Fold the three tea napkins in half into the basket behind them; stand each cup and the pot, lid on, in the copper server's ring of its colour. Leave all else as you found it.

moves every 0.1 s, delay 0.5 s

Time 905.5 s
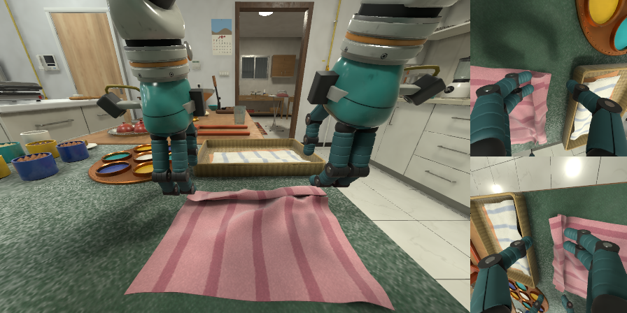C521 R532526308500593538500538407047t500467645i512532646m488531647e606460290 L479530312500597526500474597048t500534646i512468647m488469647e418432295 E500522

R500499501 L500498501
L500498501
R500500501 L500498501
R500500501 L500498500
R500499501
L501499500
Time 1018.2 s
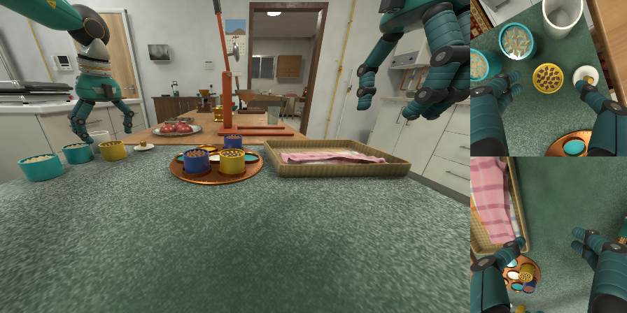C522 R552508306500600500500500400071t500455645i512544646m488544647e618454272 L409530356481598510547500588083t500551645i512450647m488451647e393450284 E500522

L500508499
L501510500
L501512500
L500513500
L500513500
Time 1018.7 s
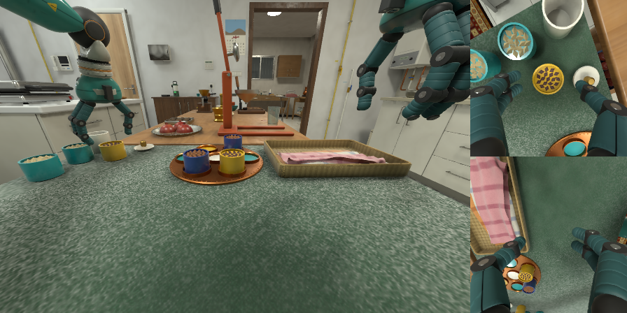C522 R552508306500600500500500400071t500455645i512544646m488544647e618454272 L409531356481598510547500588083t500551645i512450647m488451647e393451285 E500522

L500511500e503502503
L500509500
L500505500
L500503500
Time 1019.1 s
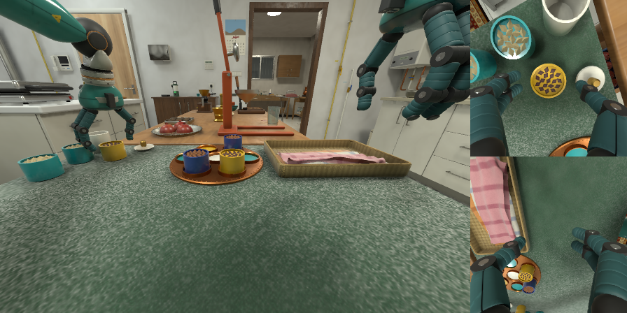C522 R552508306500600500500500400071t500455645i512544646m488544647e618454272 L409536356480598510547500588083t500551645i512450647m488451647e394453286 E500522

L500502500
L500501500
hold
hold
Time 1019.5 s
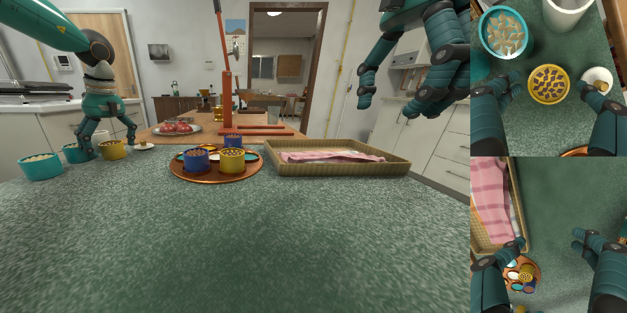C522 R552507306500600500500500400071t500455645i512544646m488544647e618453272 L409540356480598510547500588083t500551645i512450647m488451647e394454286 E500522

Lt500490500i500508500m500508500
Lt500486500i500511500m500512500
Lt500488500i500511500m500512500
Li500512500m500511500
Lt500496500i500505500m500505500
Lt500496500i500505500m500505500
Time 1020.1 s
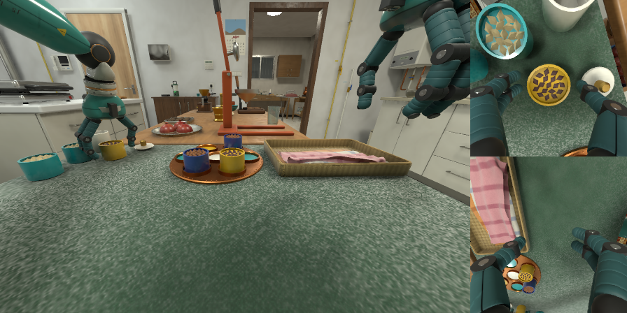C522 R552507306500600500500500400071t500455645i512544646m488544647e618453272 L409540356480598510547500588080t500549645i512451647m488452647e394454287 E500522

Lt500499500i500501500m500501500
Lt500492499i500508499m500507499
Lt500484496i500514497m500513497
Lt500478494i500518496m500517496
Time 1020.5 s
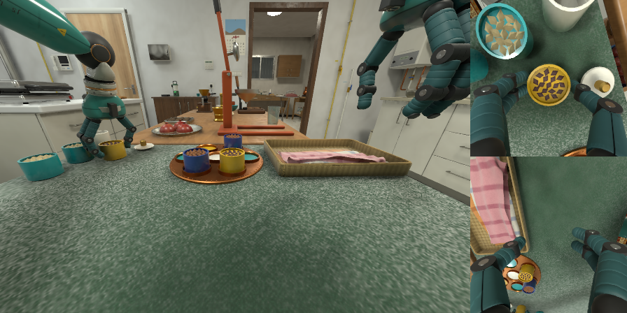C522 R552508306500600500500500400071t500455645i512544646m488544647e618453272 L409540356480598510547500588055t500537646i512465647m488465647e394454287 E500522

Lt500480495i500516496m500514497
Lt500482496i500516497
L500499500t500484496i500514497m500512497
L500497500t500485497i500513498m500511498
L500493500t500486497i500512498m500510498
L500489500t500487498
L500484500
L501480500i500511498m500509499
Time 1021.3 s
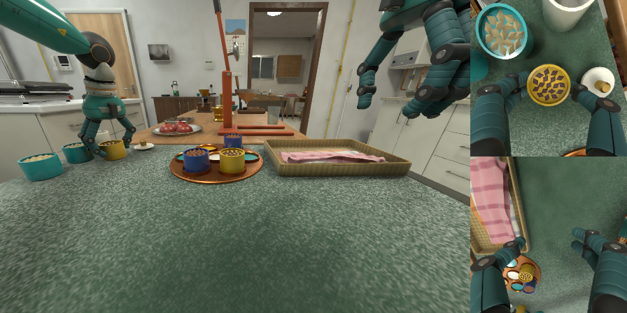C522 R552507306500600500500500400071t500455645i512544646m488544647e618453272 L409540356480598510547500588050t500534645i512467647m488468646e394454287 E500522

L504477501t500487498
L510477502t500488498
L518480503500501501500i500510498
L528486505500503501500t500489498m500508499
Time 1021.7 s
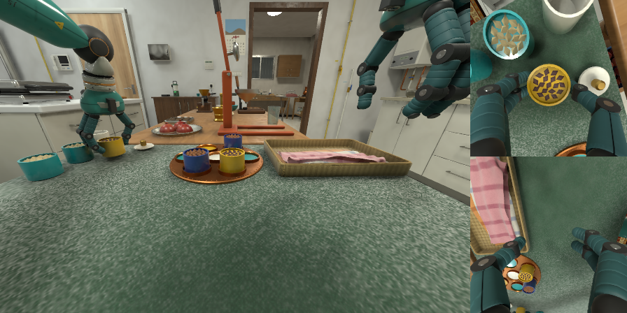C522 R552507306500600500500500400071t500455645i512544646m488544647e618453272 L409536356481598510547500588050t500535645i512467647m488468646e394452286 E500522

L533493506500503500500t500490498i500509499m500507499
L533497506500503500500
L532499506
L532500506500502500500e522499511
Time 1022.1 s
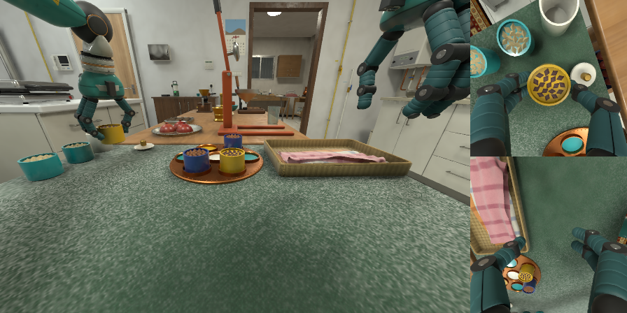C522 R552507306500600500500500400071t500455645i512544646m488544647e618453272 L414526357480597511548500588050t500535646i512467647m488468647e395448286 E500522

L533500506500503500500t500491498i500509498e523498510
L533499506
L533501506500502500500i500508498
L533499506500503499500t500490498
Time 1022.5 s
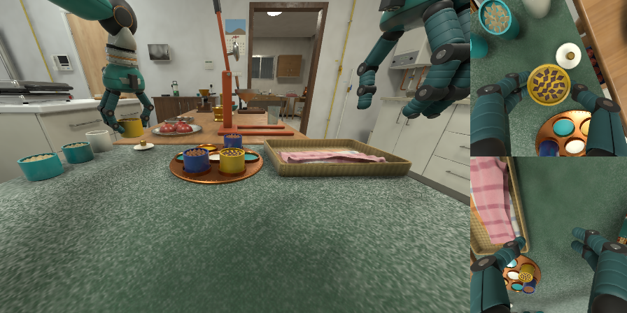C522 R552507306500600500500500400071t500455645i512544646m488544647e618453272 L428524360480597512552500586050t500535646i512466647m488468647e403448290 E500522

L533500506t500489498i500509498
L532500506501502500500
L532500506501503500500t500488498
L532499506500503500500m500508499
